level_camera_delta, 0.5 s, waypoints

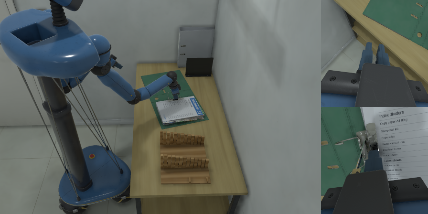R 122 1313 1556, 17 97 17, 27 12 -95, 0. L -295 1155 1722, 56 73 40, 57 1 -82, 13. Base. Camera 2155, 1 67 74, 100 -1 0

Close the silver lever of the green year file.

R510466497 L500500500501500501500 B500500500
